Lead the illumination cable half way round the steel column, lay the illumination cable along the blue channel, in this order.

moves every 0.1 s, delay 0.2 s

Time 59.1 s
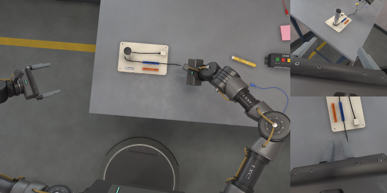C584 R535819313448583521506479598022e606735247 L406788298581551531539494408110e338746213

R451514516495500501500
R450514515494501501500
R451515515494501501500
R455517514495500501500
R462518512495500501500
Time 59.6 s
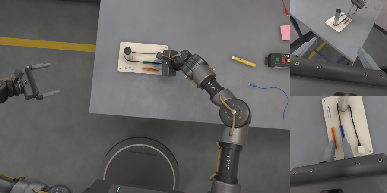C584 R508827321446583511508492599022e577744259 L406788298581551531539494408110e338746213

R468518510496501501500
R478516507498501501500
R488513504499500500500
hold
R499502501
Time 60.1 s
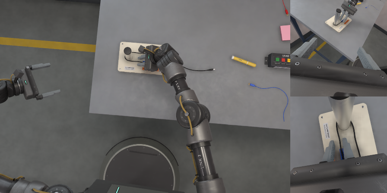C584 R491836326444583505508500600022e543757258 L406788298581551531539494408110e338746213

hold
hold
R501500500500500500478
hold
hold
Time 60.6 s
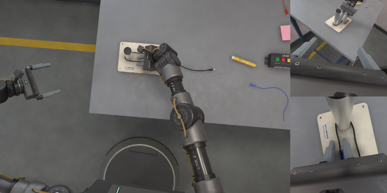C584 R491837327445583505508500600022e538761256 L406788298581551531539494408110e338746213

hold
hold
hold
hold
Re505499500
R501501501
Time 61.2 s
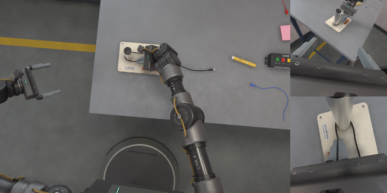C584 R491837327445583505508500600003e538761257 L406788298581551531539494408110e338746213

R501502501e503503499
R500503500e504500501
Re503499501
R501501500
hold
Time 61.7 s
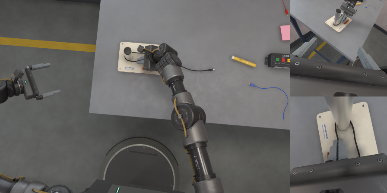C584 R491838327445583504508500600003e540761257 L406788298581551531539494408110e338746213

hold
R500500500500500500515
hold
hold
hold
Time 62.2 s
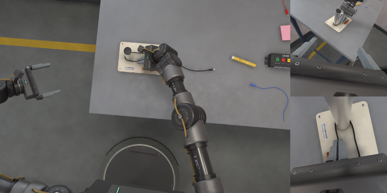C584 R491838327445583505508500600003e540762257 L406788298581551531539494408110e338746213

R501498499
R505491499
R510481498500501500520
R517470494
R524463490500500500528
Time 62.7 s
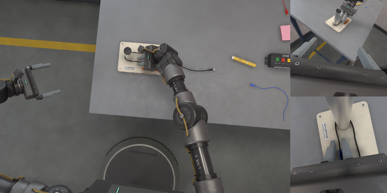C584 R492837327445583505508500600018e542759258 L406788298581551531539494408110e338746213

R528459487
R530460484499499501529
R531463482
R530466481
R525473484
